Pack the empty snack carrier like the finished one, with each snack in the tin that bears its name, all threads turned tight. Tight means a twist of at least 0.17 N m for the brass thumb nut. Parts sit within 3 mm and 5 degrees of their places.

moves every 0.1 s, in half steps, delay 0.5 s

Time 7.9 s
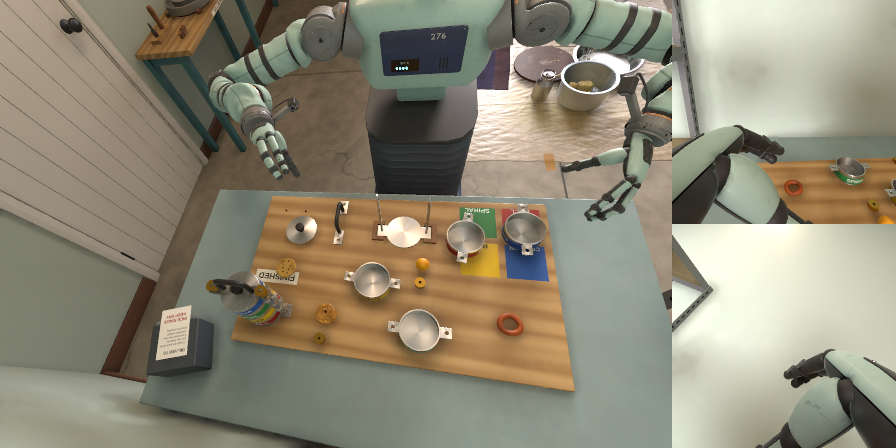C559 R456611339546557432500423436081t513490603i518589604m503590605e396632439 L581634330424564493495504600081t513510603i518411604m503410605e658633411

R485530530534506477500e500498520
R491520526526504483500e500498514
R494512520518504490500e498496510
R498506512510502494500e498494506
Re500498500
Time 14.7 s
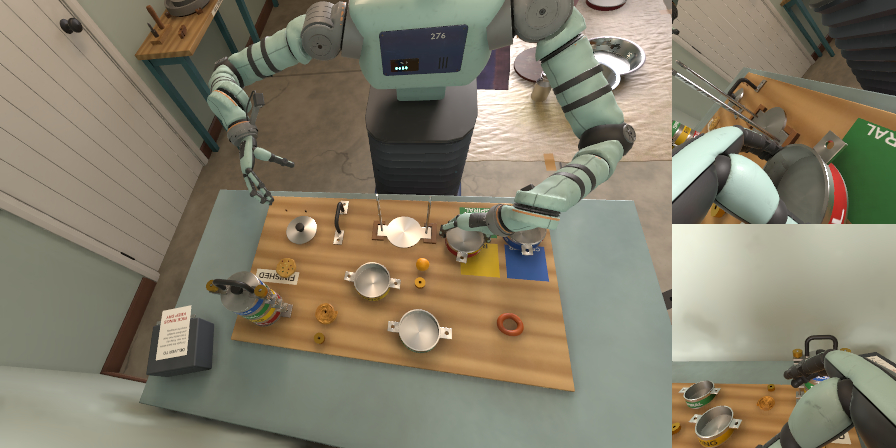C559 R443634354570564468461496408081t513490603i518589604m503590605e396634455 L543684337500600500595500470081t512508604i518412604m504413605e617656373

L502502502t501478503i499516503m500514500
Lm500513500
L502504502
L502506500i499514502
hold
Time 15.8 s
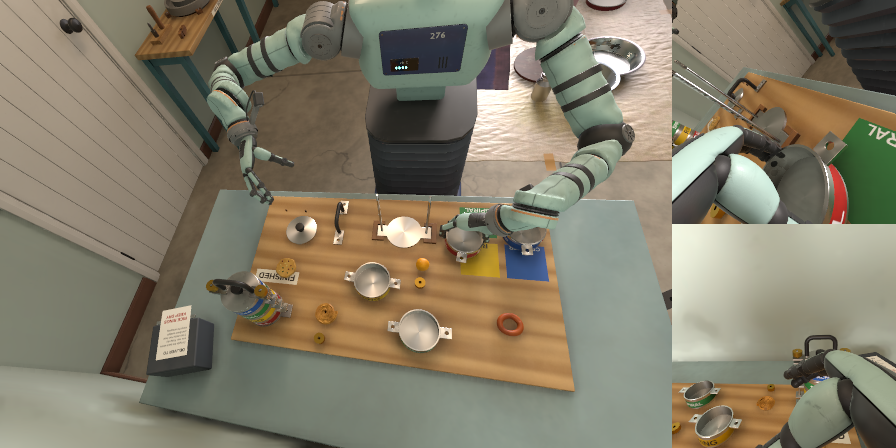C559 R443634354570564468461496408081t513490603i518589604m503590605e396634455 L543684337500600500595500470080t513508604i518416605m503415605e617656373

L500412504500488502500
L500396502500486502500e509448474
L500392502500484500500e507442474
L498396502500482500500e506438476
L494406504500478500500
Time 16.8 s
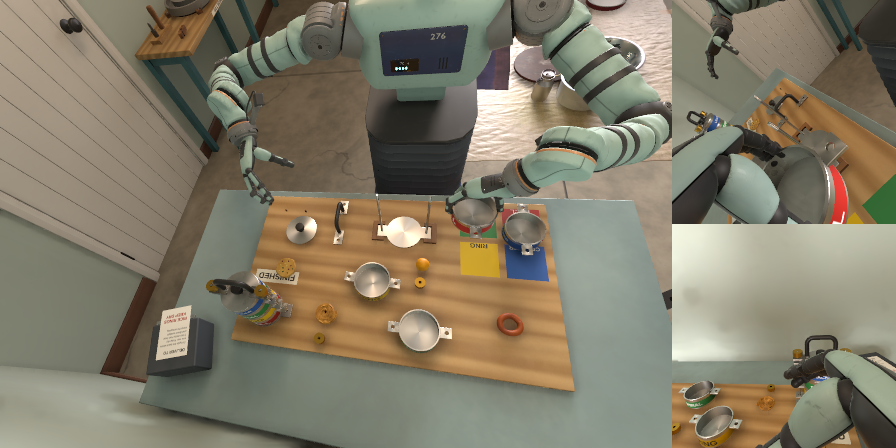C559 R443634354570564468461496408081t513490603i518589604m503590605e396634455 L542649337500600500599500487080t512508604i518415605m503415605e622637365

L460486513500448500500e480476484
L458494515500446502500e472478483
L456498515500446502500e462472479
L454498513500446500500
L454496513500446500500
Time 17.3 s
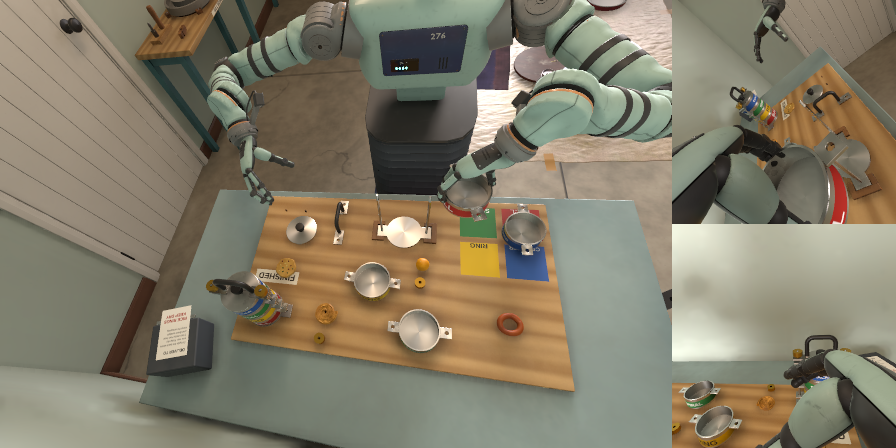C559 R443634354570564468461496408081t513490603i518589604m503590605e396634455 L535635338501600500597499523080t512508604i518415605m503415605e621624361

L456496515498446502500t501476503i498511502
L456496515498444502500
L456496515500444500500
L456498515502446500500
L460502513500448502500e422452500
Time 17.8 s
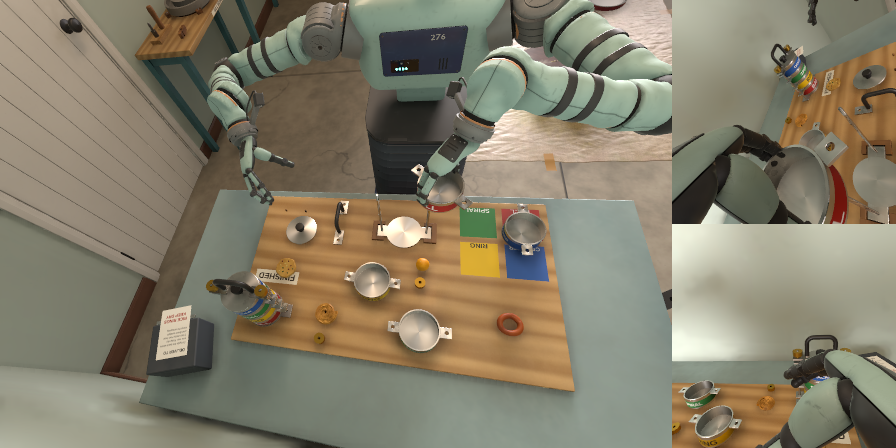C559 R443634354570564468461496408081t513490603i518589604m503590605e396634455 L524635341501600500576499564080t512508604i518415605m503415605e612615355

L474524509498464502500
L488544506498482502500
L498548504500492502500
L502538502
L502520502
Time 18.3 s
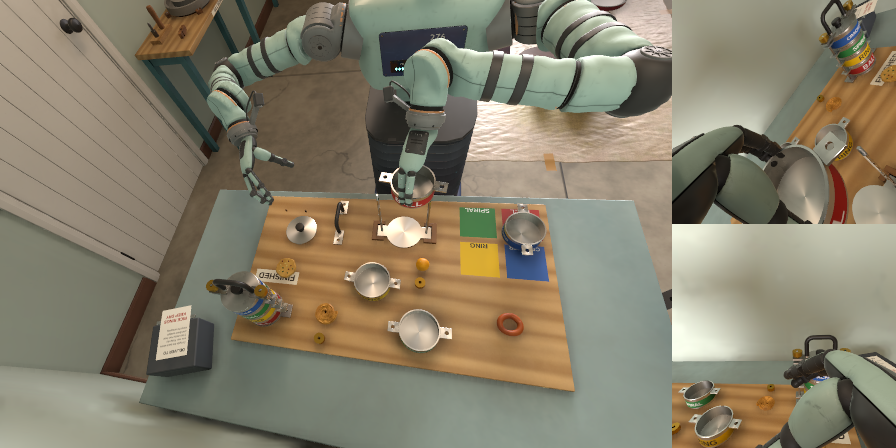C559 R443634354570564468461496408081t513490603i518589604m503590605e396634455 L510635345501600501529499596080t512508604i517415605m503415605e592597352

hold
hold
hold
L502500502502500500500
L500504502502500498500
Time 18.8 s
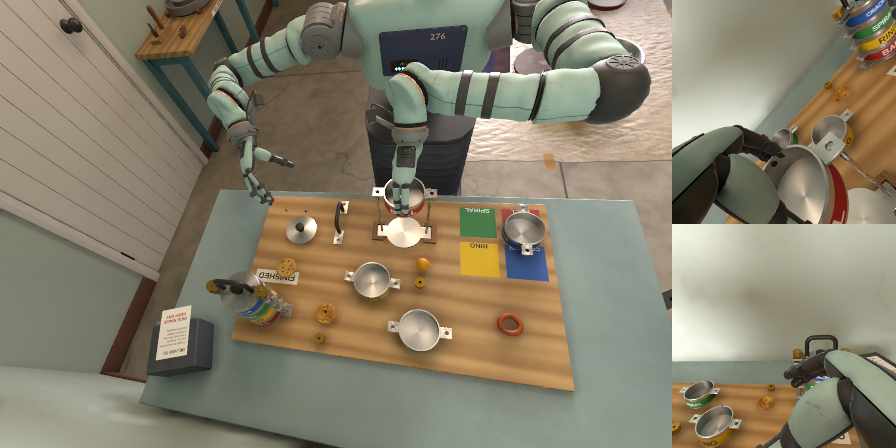C559 R443634354570564468461496408081t513490603i518589604m503590605e396634455 L507646346500600500515500599080t513508604i517415605m503415605e584599351

L500508502
L502510502
L502512502
L502510502
L502504502
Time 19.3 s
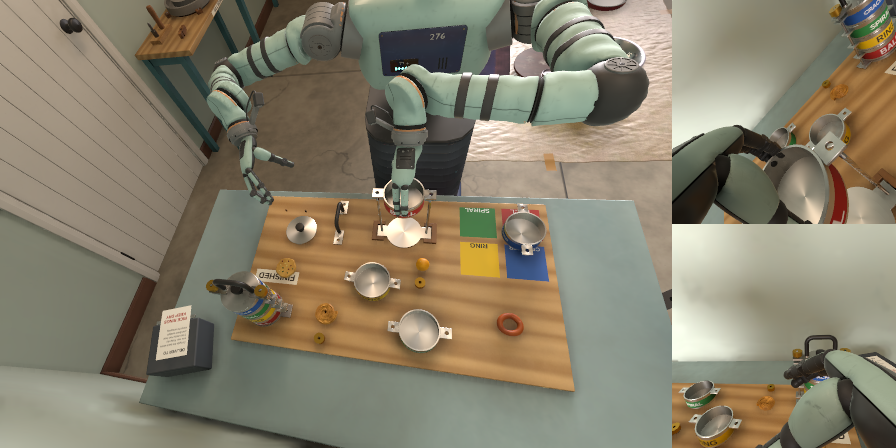C559 R443634354570564468461496408081t513490603i518589604m503590605e396634455 L507647346501600501516499599080t513508604i517415605m503415605e583600351

hold
Lt499476503i499511502m502512501
hold
L502500504
L504514502
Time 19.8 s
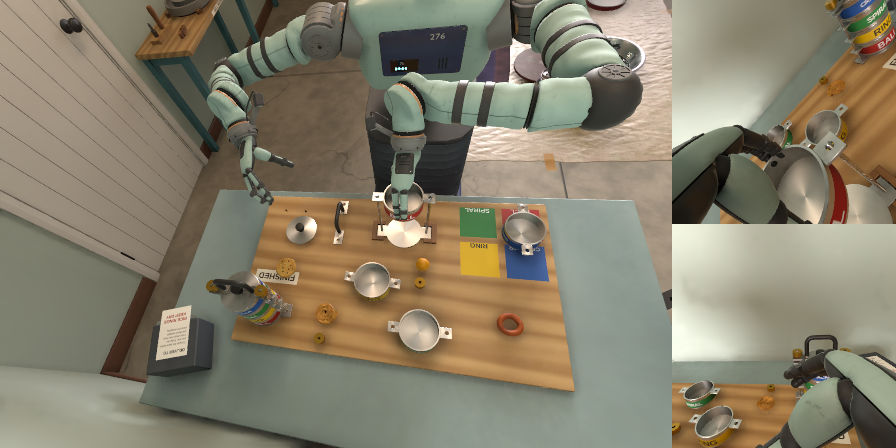C559 R443634354570564468461496408081t513490603i518589604m503590605e396634455 L507650346501600501516499599080t513508604i517415605m503415605e583602351

L504530502
L502546502e498546498
L502556502
L502562502
L502562502
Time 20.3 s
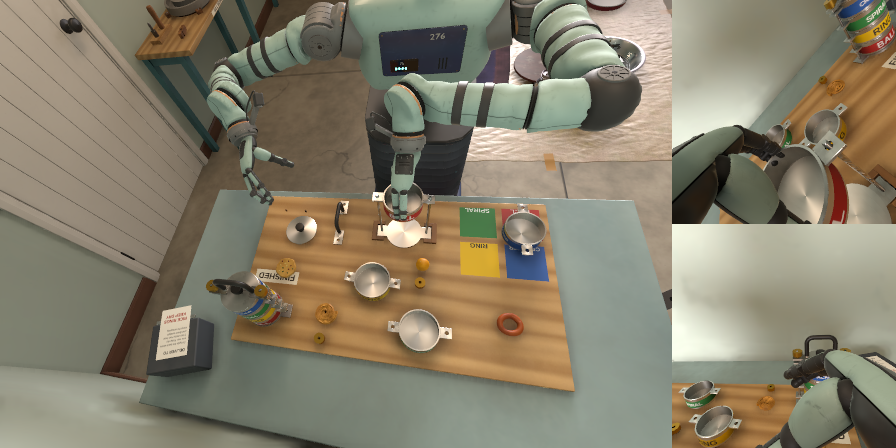C559 R443634354570564468461496408081t513490603i518589604m503590605e396634455 L506651346501600501516499599080t512508604i518415605m504415605e583602351

L502560502
L504560504
L502550502t501476503m500513500
L502536502
L502524502
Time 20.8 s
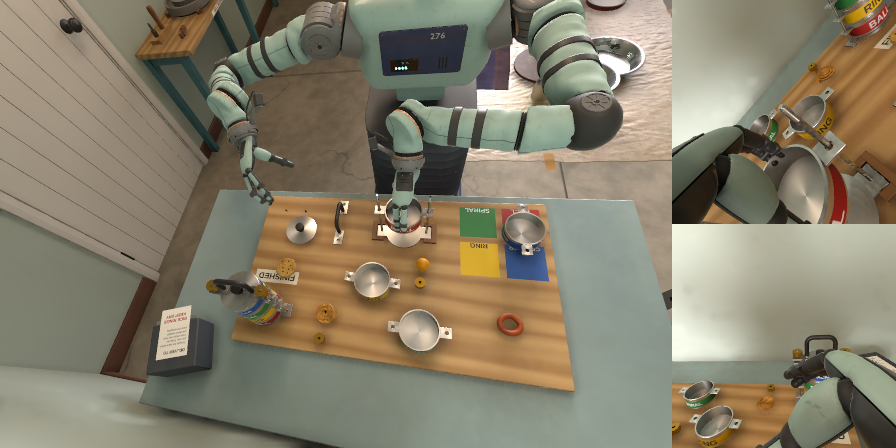C559 R443634354570564468461496408081t513490603i518589604m503590605e396634455 L506667346501600501516499599080t512508604i518415605m504415606e582613351

L502516502t501482503i499508502m501509500
L502508502t500494501i500503500m500503500
Lt500501500i500499500m500499500
Lm500499500
Lt500501500i500498500m500498500
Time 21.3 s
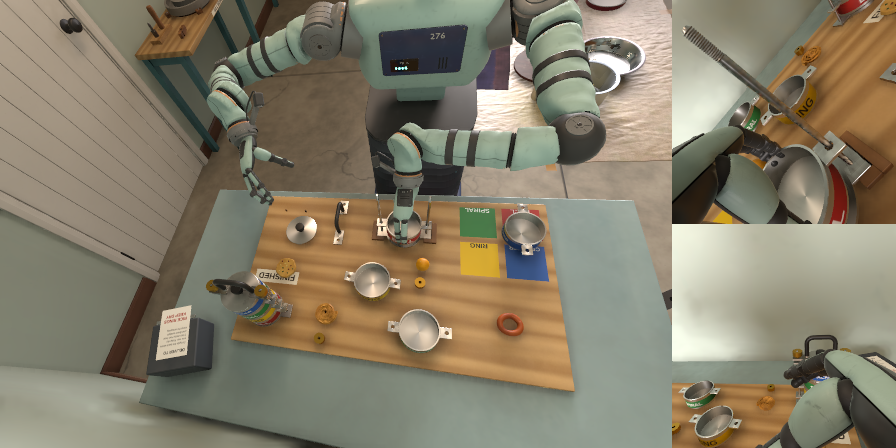C559 R443634354570564468461496408081t513490603i518589604m503590605e396634455 L507681346501600501516499599080t512508604i517415605m503415605e582624352

Lt500501500i500499500m500498500
Lt500504498i500495498m500494498
Lt500508495i500492495m500492496
Lt500507496i500492495m500494497
Lt500503498i500494497
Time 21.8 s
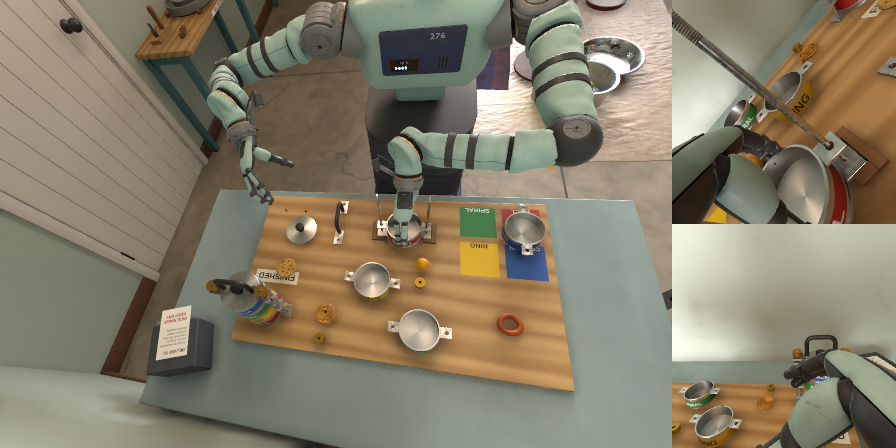C559 R443634354570564468461496408081t513490603i518589604m503590605e396634455 L507683346501600501516499599081t512511603i518412605m503413605e582626352

Lt502500500m500499500
hold
hold
Lt499500500
Ri499500500m500494500
Ri498500500m500472495
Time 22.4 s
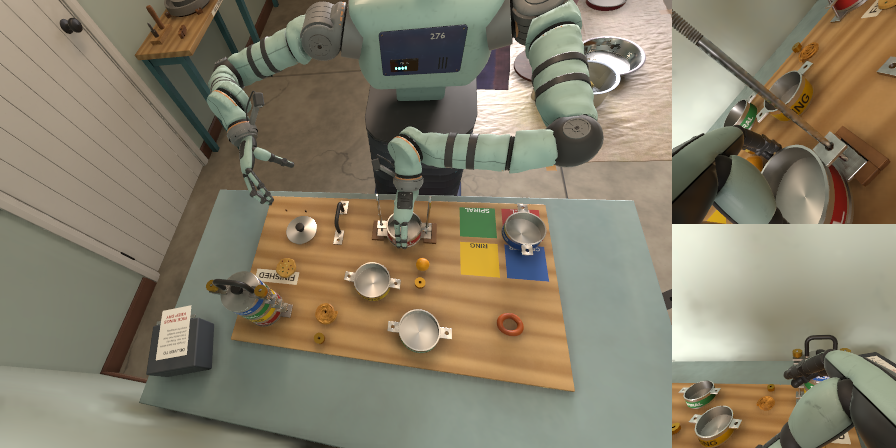C559 R443634354570564468461496408081t513490603i518589604m503590605e396634455 L507683346501600501516499599081t512518599i518406602m503405602e582626352

Ri496500500m501453477
Ri496500500m502456463
Rm503475466
hold
Rm500498493
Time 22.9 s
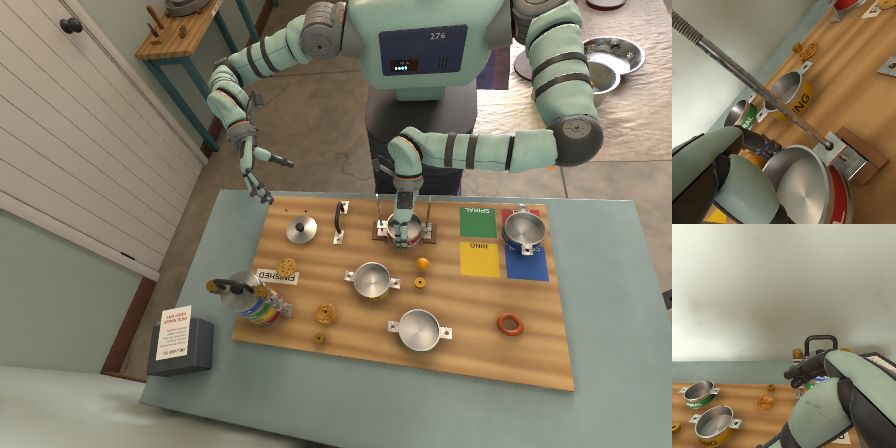C559 R443634354570564468461496408081t513490603i517589604m503586605e396634455 L507683346501600501516499599081t513517600i518406602m503405602e582626352

Rm500500495
R506498502t500502501i500497501 L502494502
R518506494500494504500t500508501i500491501 L502478502
R536516483500484506500t500512501i500488501 L502456502
R559530469500476508500t500512501i500490500e507518436 L502432500
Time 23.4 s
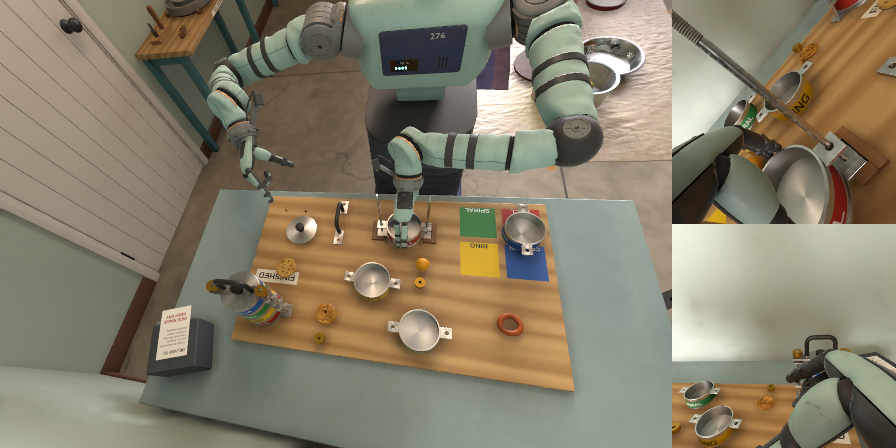C559 R443634354570564468461496408060t513489603i513588604m505537566e396634455 L507683346501600501516499599081t513517600i518406602m503405602e582626352

R577542458500468512500e514532414 L502412500
R587548452500464514500t500506499i500495499e526540401 L504402500
R593550450498462514500t500503498i500497499e538544395 L502398502
R599550450498460516500t500500499i499500500e550542395 L502396502
R599552450500460516500t500506500i500491500m500500499e560538395 L506400502500498502500
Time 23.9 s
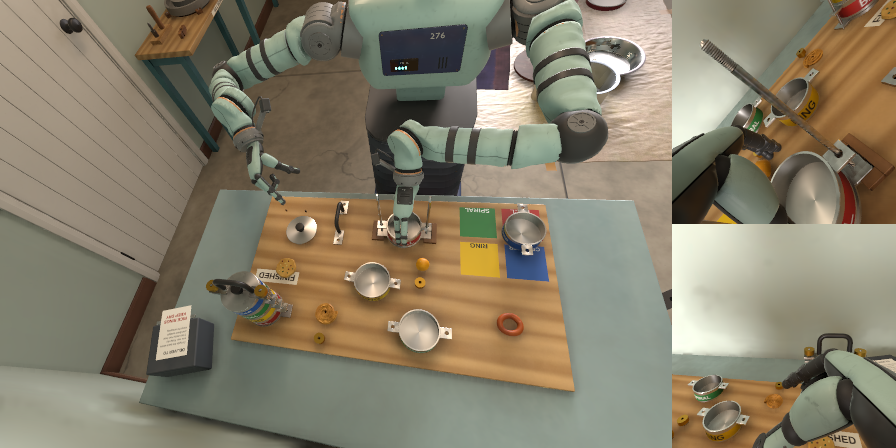C559 R448638351570566474469495405047t513497604i513577607m505537562e396634451 L507676346501600501516499599081t513517600i518406602m503405602e582623352

R597552450500460514500t500501500i500498500m500499500 L528418495500498508500
R599554450498462514500t500506500i500495500 L554440489500496518500
R601552450498462516500t500501500i500503500 L586462480501494530500e620524514
R599552450498462516500 L610480474501492536500e651554529
R595548454498464514500 L618488474499490540500e659558553
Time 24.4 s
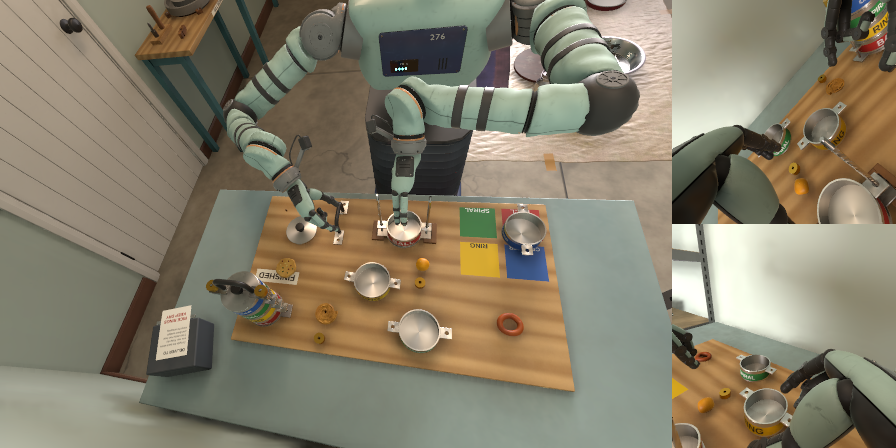C559 R472652338566575499506494400036t513505604i513572605m505537562e404645424 L507649346501600501515499599081t513517600i518406602m503405602e583604351

R585544460498466512500 L616490474499490540500
R563532471498474510500 L614490476499492538500
R540520483498484506500 L614490476499492538500
R518508494 L614490476499490540500
R504500500 L610492476501490540500
